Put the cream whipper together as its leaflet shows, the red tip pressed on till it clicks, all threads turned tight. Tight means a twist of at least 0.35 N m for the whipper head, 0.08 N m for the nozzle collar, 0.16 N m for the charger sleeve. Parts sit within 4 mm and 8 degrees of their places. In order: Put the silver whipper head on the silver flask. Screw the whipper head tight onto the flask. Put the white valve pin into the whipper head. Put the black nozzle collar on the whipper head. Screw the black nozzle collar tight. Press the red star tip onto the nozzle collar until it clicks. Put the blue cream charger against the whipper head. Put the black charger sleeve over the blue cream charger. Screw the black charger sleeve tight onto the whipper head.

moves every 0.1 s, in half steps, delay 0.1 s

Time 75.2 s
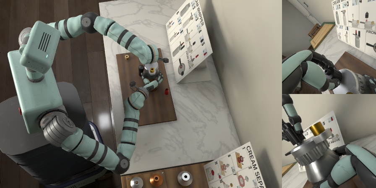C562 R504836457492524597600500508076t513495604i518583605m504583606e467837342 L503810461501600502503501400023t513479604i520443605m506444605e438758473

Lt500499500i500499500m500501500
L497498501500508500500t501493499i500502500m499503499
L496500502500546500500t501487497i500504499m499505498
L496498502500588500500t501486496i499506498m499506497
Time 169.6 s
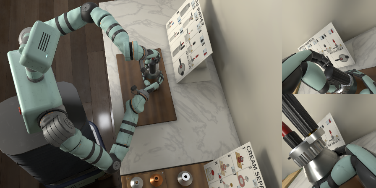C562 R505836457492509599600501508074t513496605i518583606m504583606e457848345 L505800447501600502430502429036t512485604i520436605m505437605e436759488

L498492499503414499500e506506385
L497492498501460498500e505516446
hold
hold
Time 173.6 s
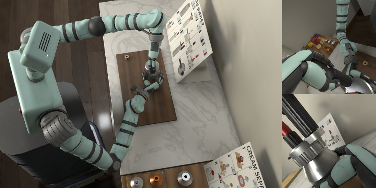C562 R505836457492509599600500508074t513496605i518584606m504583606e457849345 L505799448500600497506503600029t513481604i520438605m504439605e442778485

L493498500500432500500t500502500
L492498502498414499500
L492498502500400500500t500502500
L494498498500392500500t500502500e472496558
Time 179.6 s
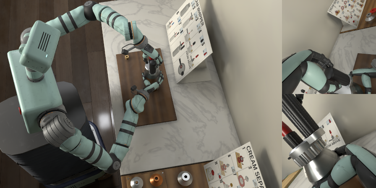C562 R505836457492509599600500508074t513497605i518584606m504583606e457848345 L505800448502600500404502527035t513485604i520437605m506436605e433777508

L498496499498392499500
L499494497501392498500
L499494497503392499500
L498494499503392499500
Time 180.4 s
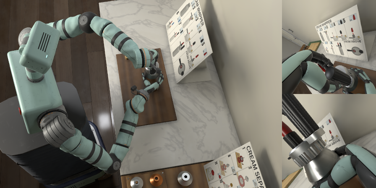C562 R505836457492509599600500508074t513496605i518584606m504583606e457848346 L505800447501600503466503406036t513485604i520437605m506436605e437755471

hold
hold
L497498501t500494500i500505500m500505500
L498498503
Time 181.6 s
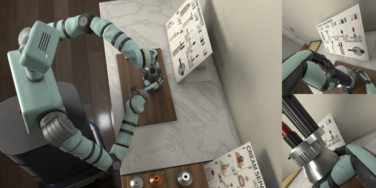C562 R505836457492509599600500508074t513496605i518584606m504583606e457848345 L505800447500600504461503408023t513478604i520442605m505442605e437755470

L495498504498602499500t500484495m500508497
L495498504497606501500t500483494i499510497m500509497e495560617
L496498502497606501500t500481494i499511497m500510497
L497498501497606501500t500480493m500510496
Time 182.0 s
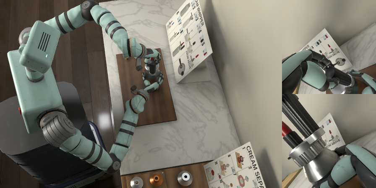C562 R505836457492509599600500508074t513496605i518584606m504583606e457848345 L505800448502600502408502460022t514477604i520442605m505443605e436761493

L496498499498606499500i498511497
L496498499498606499500
Rt503541497 L496498502499606502500
L498498503499606502500
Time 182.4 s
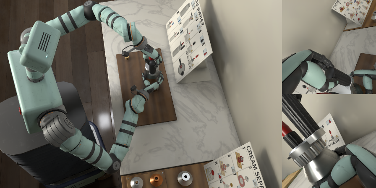C562 R505836457492509599600500508074t513496605i518584606m504583606e457848345 L505800448503600500407503538021t512477604i520442605m504443605e433776507

L499498502498606499500
L498496499498600499500
L497496498498562499500
L495496497501524498500
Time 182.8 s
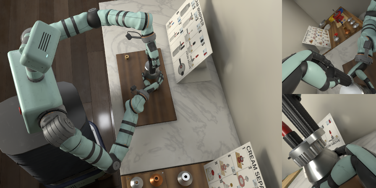C562 R505836457493509599600500507074t513496605i518584606m504583606e457849345 L505800448501600497457504590021t517477604i519442605m504444604e436784503

Lt495480493m501508497
hold
L496498499500506500500
L497496501502540501500t493480493
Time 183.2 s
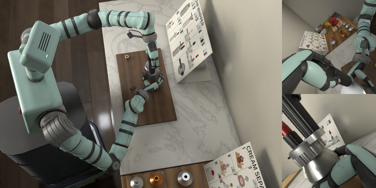C562 R505836456493509599600500507074t513496605i518584606m504583606e456849346 L505800448502600497461504592021t517477604i519442605m504444604e437784501

L497496501503570499500
L497496498501554498500
L494496498501522498500
Lt492480493m501509497
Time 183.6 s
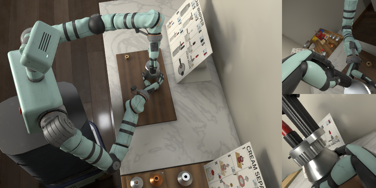C562 R505836456493509599600500507074t514497605i518584606m504583606e456849346 L506800448500600496495504600020t517477604i519444605m504443605e440780491

hold
L496496502501504498500t492478492m501510496
L497496501500518500500t492477491i499510497m501511496
L497496501502532501500t491477491
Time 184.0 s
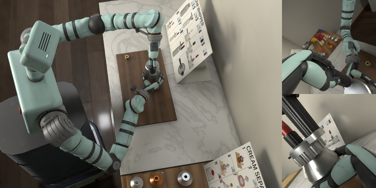C562 R505836457493509599600500507074t514497605i518584605m504583606e457849346 L505800448501600496498504600020t517477604i519444605m504443605e441780490

L494496498503524499500
Rt500540497 L492496497501510498500
Lt492478491i499507498m500513495
hold
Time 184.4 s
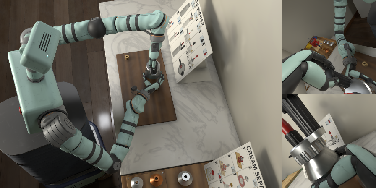C562 R505836456492509599600501508074t515497605i517585605m504584606e457848345 L506800448500600496512504599018t514476604i519448604m505442605e442775481

Rt499530500i500480503m500487500 Lt496484494i500504499m500511496
Rt499510501i500493501m500496500 Lt498494499i500501500m500504499
Rt500499500i500500501m500501500 Lt500501500i500499500m500499500
Rt500499500i500501500m500501500 Lt499501500i500499500m500499500
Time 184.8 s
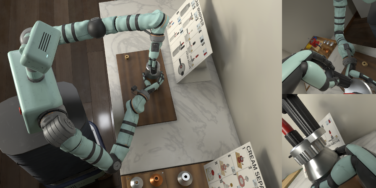C562 R505836456492509599600501508076t515497605i517586605m504585606e457848345 L506800448500600496512504599019t515477604i520447604m505442606e442775481

Rt500498500m500501500 Lt499501500i500498500m500498500
Rt500498500i500499500m500502500 Lt499502500i500498500m500498500
Rt500497499i500499500 L493496503502498501500t498506500i500493500m500494500
L494486501502488501500t497513500i500485501m500490500
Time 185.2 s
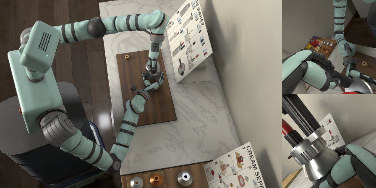C562 R505836457492509599600500508081t514493604i518590604m504587606e457848345 L506799448500600497512503599025t515479604i520444605m505439606e442775480

R497496498 L493474500501476498500t497520500i500478500m500486500
R499494483t501499500 L493458503498470499500t499514500i500485500
R501494462t500498500m500501500 L491446503498466499500i500493500
R501492436t499498500 L478446507500468500500
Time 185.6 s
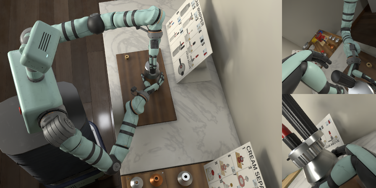C562 R505835454492509599600500508081t515491604i518589604m504588606e457848344 L506793448500600497493503600059t513497604i520424605m505425606e441776487

R503488418t498499500m500502500 L459454516500468500500
R499482421 L438460526500460500500
R494474432m500501499 L422464535499450502500
R490464439 L422470535497450501500
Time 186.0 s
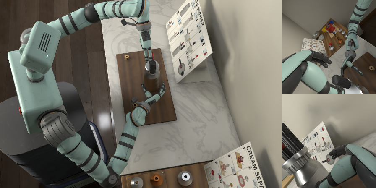C562 R506833437492509599600500508081t513490603i518589604m504589606e455843329 L496783452502600498465502594061t513498604i520424605m505424606e435775503

R486458441e493452438 L431476529499458502500
R486460448e493454448 L451484520499470502500t500499500
R489466459e494464462 L471488512499482502500
R491476473 L487494506
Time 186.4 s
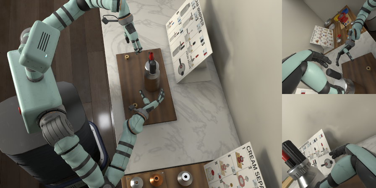C562 R503825425492509599600500508081t513490603i518589604m504589605e453833315 L483779457503600498440504580060t513497604i520424605m505424606e424773520

R494484487 L496496502499498502500
R496490495
hold
hold
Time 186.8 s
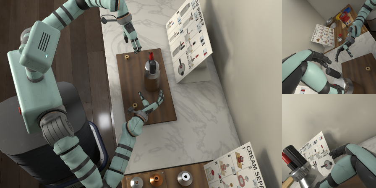C562 R503823422492509599600500508081t513490603i518589604m504589605e452830311 L483779457502600497438503578060t513497604i520424605m505424606e423772521

hold
hold
hold
hold
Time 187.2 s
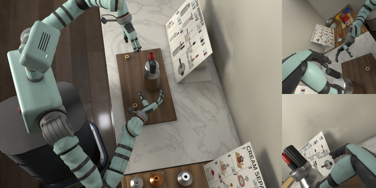C562 R503823422492509599600500508081t513490603i518589604m504589605e451830311 L483779457502600498438503579060t513497604i520424605m505424606e423772521

hold
hold
hold
hold
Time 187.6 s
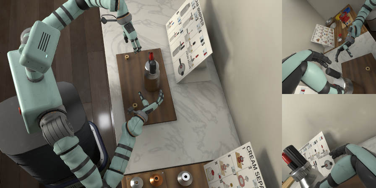C562 R503823422492509599600500508081t513490603i518589604m504589605e451830311 L483779457502600498438503579060t513497604i520424605m505424606e423772521

hold
hold
hold
hold
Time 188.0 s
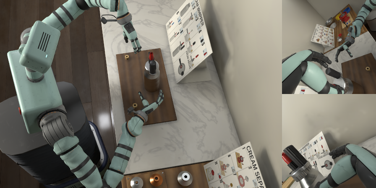C562 R503823422492509599600500508081t513490603i518589604m504589605e451830311 L483779457502600498438503579060t513497604i520424605m505424606e423772521

hold
hold
hold
hold
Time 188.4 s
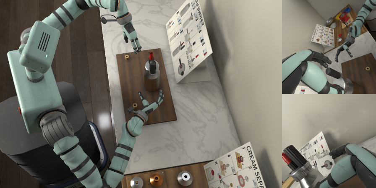C562 R503823422492509599600500508081t513490603i518589604m504589605e451830311 L483779457502600498438503579060t513497604i520424605m505424606e423772521

done
